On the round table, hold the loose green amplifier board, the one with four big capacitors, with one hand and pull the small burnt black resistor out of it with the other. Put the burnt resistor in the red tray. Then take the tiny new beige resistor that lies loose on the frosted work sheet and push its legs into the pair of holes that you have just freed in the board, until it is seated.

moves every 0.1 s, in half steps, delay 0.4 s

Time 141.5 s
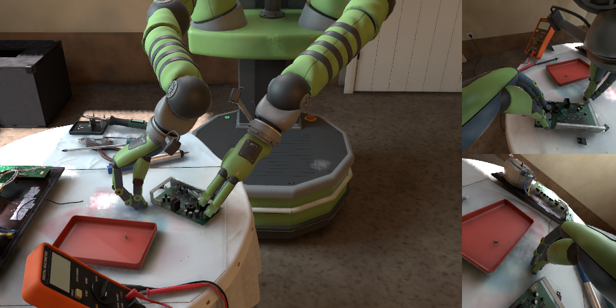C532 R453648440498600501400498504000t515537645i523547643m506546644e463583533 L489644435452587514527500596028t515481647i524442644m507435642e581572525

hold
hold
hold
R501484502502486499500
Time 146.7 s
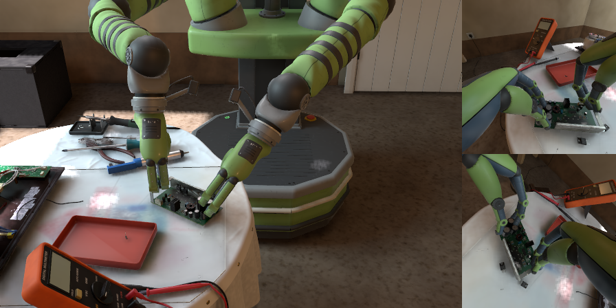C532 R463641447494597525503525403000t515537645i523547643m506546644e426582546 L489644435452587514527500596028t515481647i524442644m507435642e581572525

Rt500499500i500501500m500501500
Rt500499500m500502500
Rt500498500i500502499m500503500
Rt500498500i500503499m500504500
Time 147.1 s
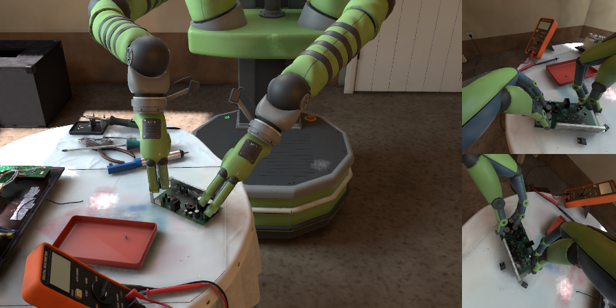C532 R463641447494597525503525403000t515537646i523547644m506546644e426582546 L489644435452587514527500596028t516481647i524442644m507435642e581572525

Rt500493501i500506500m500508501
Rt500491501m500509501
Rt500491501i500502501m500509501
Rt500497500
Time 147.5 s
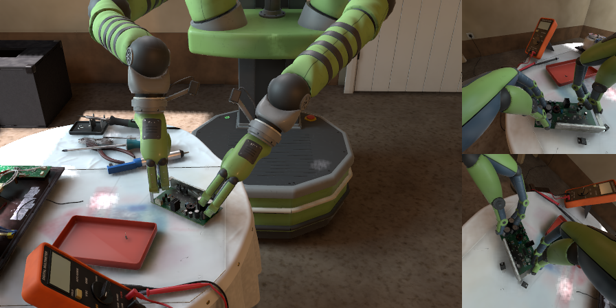C532 R463641447494597525503525403000t515535646i523550643m506548643e426582546 L489644435452587514527500596028t516481647i524442644m507435642e581572525

Rt500501500m501507502
hold
Rm501505503
Ri500501500
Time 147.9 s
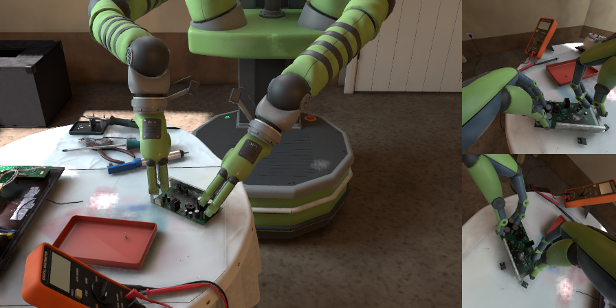C532 R463641447494597525503525403013t515526647i523554644m506553642e426582546 L489644435452587514527500596028t516481647i524442644m507435642e581572525

hold
Rm500505503
hold
Rm500505504
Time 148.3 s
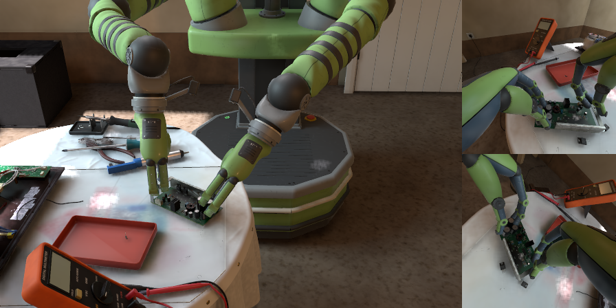C532 R463641447494597525503525403011t515528647i523554644m506554642e426582546 L489644435452587514527500596028t516481647i524442644m507435642e581572525

hold
hold
R501496502m500505503
R501490502
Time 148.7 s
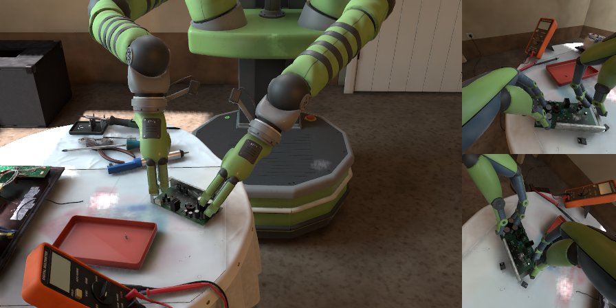C532 R463641447494597525503525403012t515528647i523554644m506554643e426582546 L489644435452587514527500596028t516481647i524442644m507435642e581572525

R501486502
R500484500m500503502
R501486502m500499500
Rm500496498
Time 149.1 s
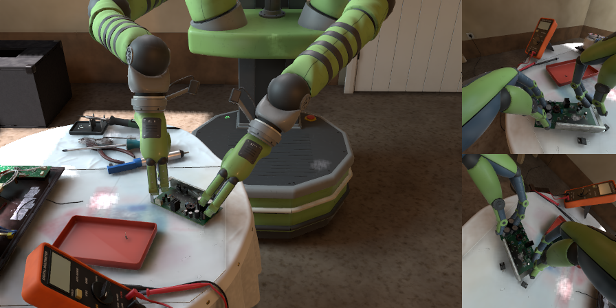C532 R463640447494597525503525403012t515528647i523554644m506556645e426581546 L489644435452587514527500596028t516481647i524442644m507435642e581572525

R501494502
Rm500497498
hold
hold
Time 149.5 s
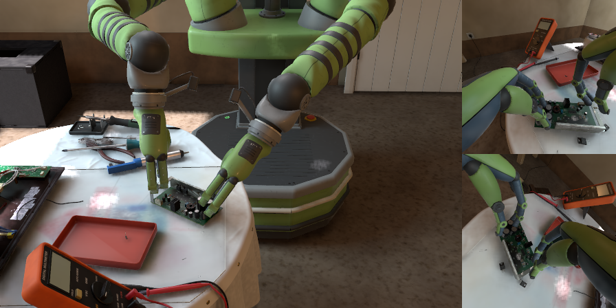C532 R463638447494597525503525403013t515528647i523554644m506557646e426580545 L489644435452587514527500596028t516481647i524442644m507435642e581572525

R498498501486504501500
R497498500470506500500e452518533
R493498500458510501500
R496498501456510500500
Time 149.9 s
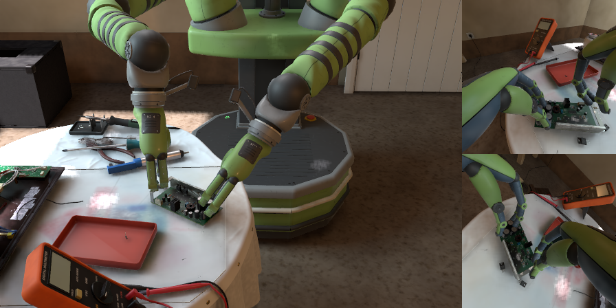C532 R463638447494597525503525403011t515528647i523554644m506554644e426580545 L489644435452587514527500596028t516481647i524442644m507435642e581572525

R498500501463508500500e454528539
R498506501472504499500
R500508500483502497500
R500506500492502499500
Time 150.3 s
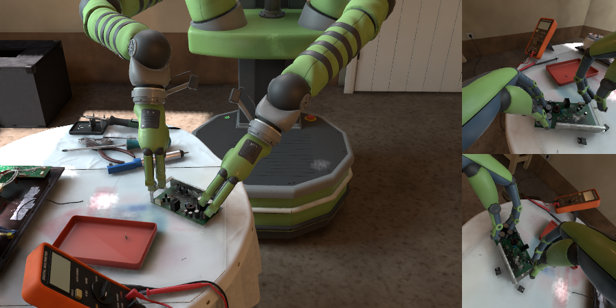C532 R462638446494600506498506400011t515528647i523554644m506554644e417582551 L489644435452587514527500596028t516481647i524442644m507435642e581572525

R503502500
hold
R501500502500506500500
R503500500500512500500
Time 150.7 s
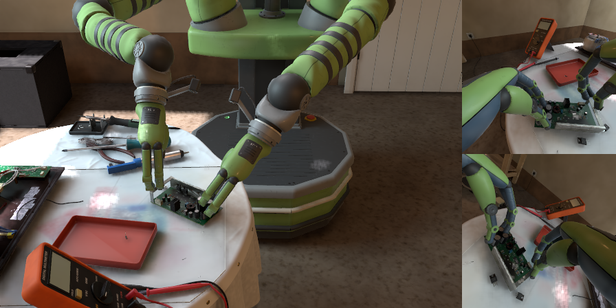C532 R462640445495600493496493400011t515528647i523554644m506554644e412586555 L489644435452587514527500596028t516481647i524442644m507435642e581572525

R502500499500516500500
R503498498500516500500
R502498499
R503498500498506501500t500500499
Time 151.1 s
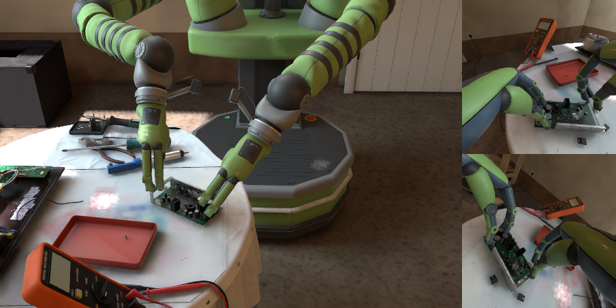C532 R462640445495600493493493400011t515528647i523554644m506554644e413586555 L489644435452587514527500596028t516481647i524442644m507435642e581572525

hold
R501500502
hold
hold
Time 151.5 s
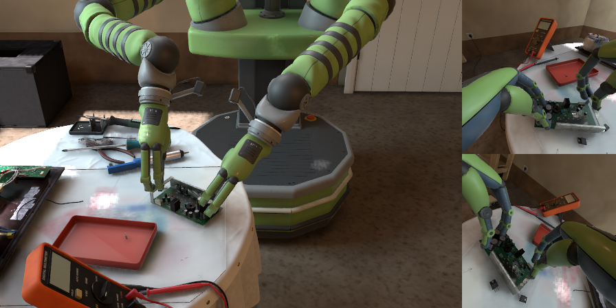C532 R462640445495600493486493401011t515528646i523554644m506554644e414586554 L489644435452587514527500596028t516481647i524442644m507435642e581572525

hold
Rt499497500
hold
R498500501t499496500
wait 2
R500500503500504500500t500498500
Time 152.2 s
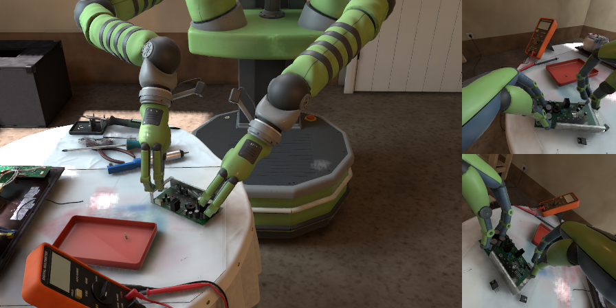C532 R462640445494600493486492401010t515529646i523554644m506554644e414586554 L489644435452587514527500596028t516481647i524442644m507435642e581572525

R500500503500508500500
R500500503
R500500503t500499500
Lt501473499
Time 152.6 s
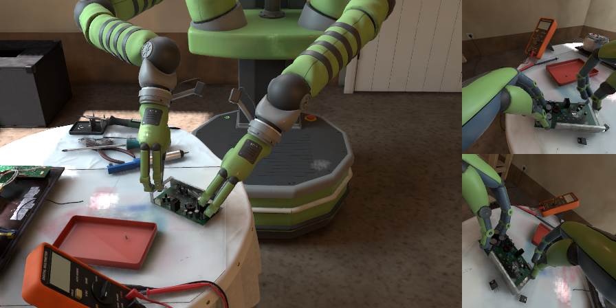C532 R462640445494600493485492401012t515528646i523554644m506554644e414586554 L489644435452587514527500596028t516481647i524442644m507435642e581572525

R501500504
hold
R502498506
R504498505
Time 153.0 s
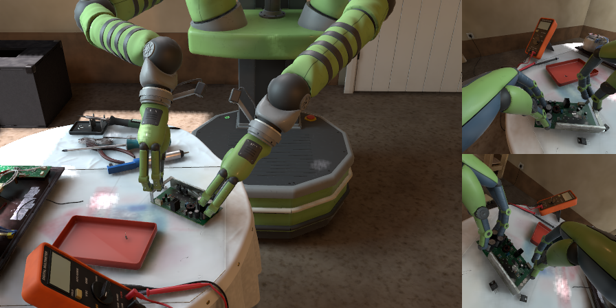C532 R462640445494600493482492402012t515527646i523554644m506554644e414586554 L489644435452587514527500596028t516481647i524442644m507435642e581572525

R504498505
R504500505t500500499
R504498505
hold
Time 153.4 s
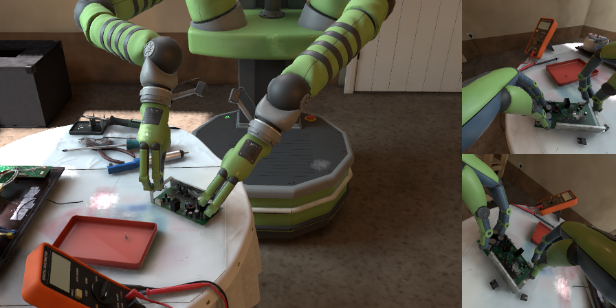C532 R462640446494600493482492402012t515527646i523554644m506554644e414586554 L489644435452587514527500596028t515481647i524442644m507435642e581572525

R502498503t499498500
hold
Rt499497500
Rt500498500
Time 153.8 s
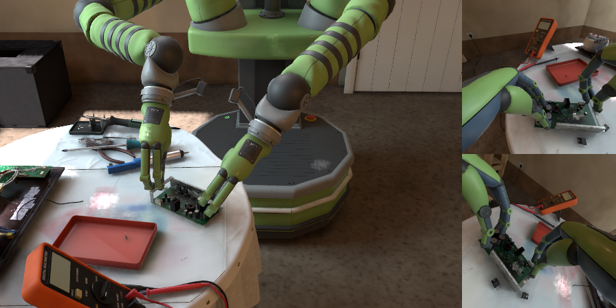C532 R462640446494600493482492402009t515530646i523554644m506554644e414586554 L489644435452587514527500596028t515481647i524442644m507435642e581572525

Rt500499500
Rt501500500
hold
hold
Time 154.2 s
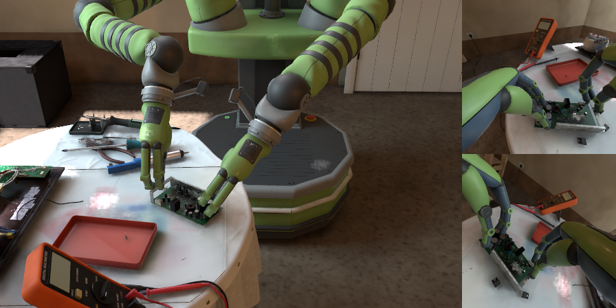C532 R462640446494600493482492402011t515528646i523554644m506554644e414586554 L489644435452587514527500596028t515481647i524442644m507435642e581572525

R503496500
hold
hold
hold
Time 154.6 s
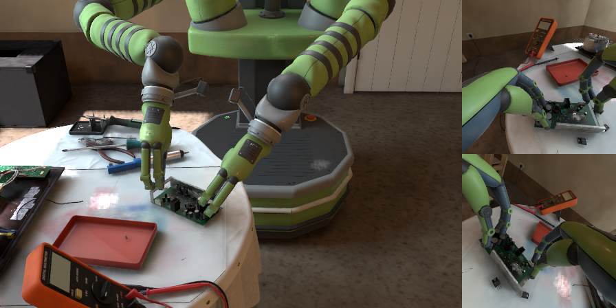C532 R462640446494600493482492402011t515528646i523554644m506554644e414586554 L489644435452587514527500596028t515481647i524442644m507435642e581572525

R501496502
R502492503
R504490505
R504490505e502502499
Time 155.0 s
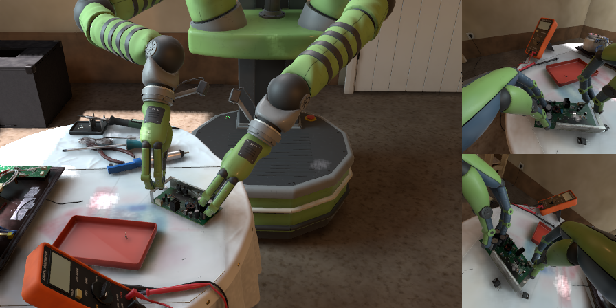C532 R463640446494600493482492402011t515528646i523554644m506554644e414586554 L489644435452587514527500596028t515481647i524442644m507435642e581572525

Re503504498
R501496502
hold
hold
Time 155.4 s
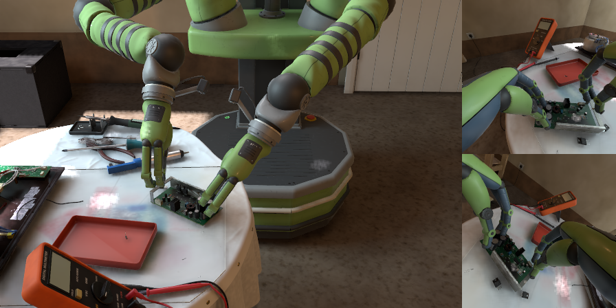C532 R463638447494600493482492402011t515528646i523554644m506554644e414585554 L489644435452587514527500596028t515481647i524442644m507435642e581572525

R500500503510490493500
R501502504516478488500
R501506504518476487500
R501510504513480488500
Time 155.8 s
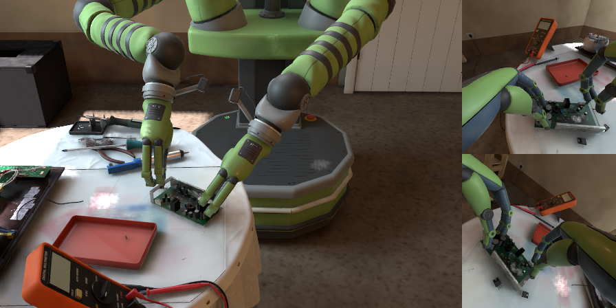C532 R463638447494600493483493402011t515528646i523554644m506554644e414586554 L489644435452587514527500596028t515481647i524442644m507435642e581572525

R502512503
R501510502
R501504502502498499500
R501502502t499500500
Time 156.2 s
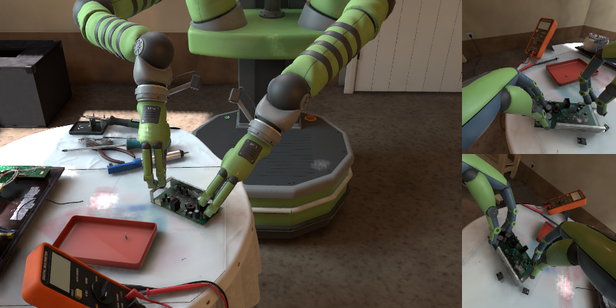C532 R463640448501600502494502400011t515528646i523554644m506554644e413585554 L489644435452587514527500596028t515481647i524442644m507435642e581572525

hold
hold
Rt500505500i500495500m500495500
hold
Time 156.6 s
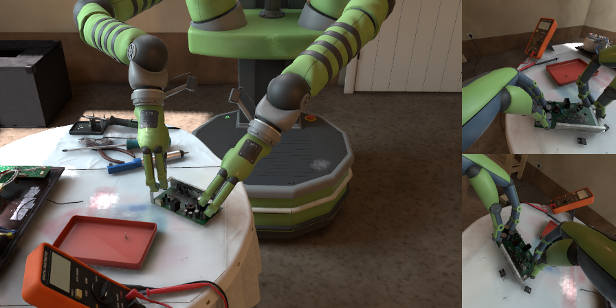C532 R464641448503600504496504400011t515528646i523554644m506554644e414586554 L489644435452587514527500596028t515481647i524442644m507435642e581572525

Ri500495500m500495500
Rt500505500i500495500m500495500
Ri500495500m500495500
hold
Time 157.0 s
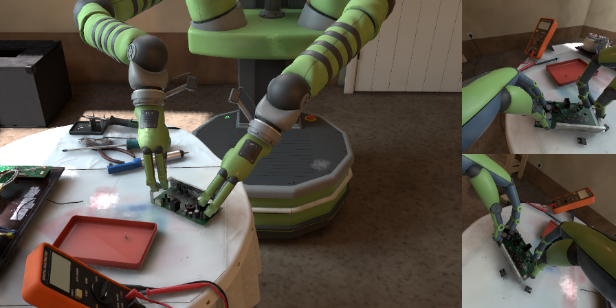C532 R464641448503600504496504400006t515530646i523551644m506550644e414586554 L489644435452587514527500596028t515481647i524442644m507435642e581572525

Rt500504500
Rt500504499
hold
Rt500505500
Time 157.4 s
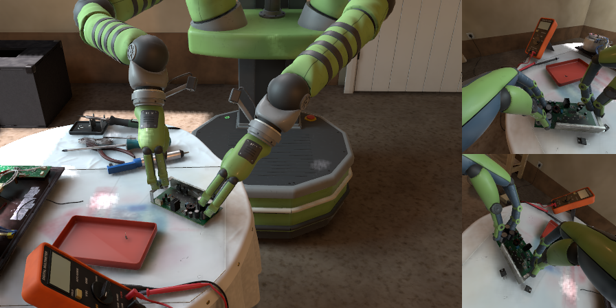C532 R464641448503600504496504400000t515532646i523545644m506545644e414586554 L489644435452587514527500596028t515481647i524442644m507435642e581572525

Rt500502500i500498499m500499499
Rt501505500i499496498m500498499
Rt501507500m500497499
Rt501508500i499496499
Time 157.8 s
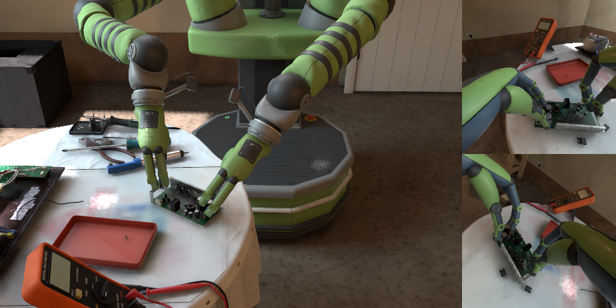C532 R464641448503600504496504400000t515534646i523545644m506545644e414586554 L489644435452587514527500596028t515481647i524442644m507435642e581572525

Rt501509499i499496498m500497498
Ri499495498
hold
Rt501509499m500496498
